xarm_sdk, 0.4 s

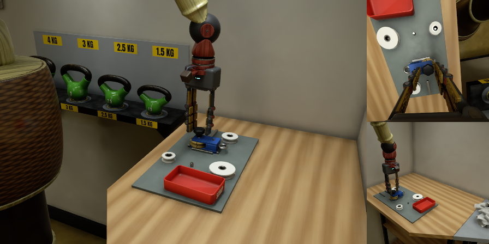R 402 -452 928, -1 0 -100, -6 100 0, 42. Base. Camera -324 -907 1303, 75 53 -39, 59 -81 2
arm.set_servo_cartesian([402.4, -452.2, 927.9, -180.0, -0.8, -176.6])
arm.set_gripper_position(269)
base.move(0.0, 0.0, 0.0)

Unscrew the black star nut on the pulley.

arm.set_servo_cartesian([402.0, -452.0, 928.1, -179.5, -0.8, -227.9])
base.move(0.1, 0.0, 0.0)
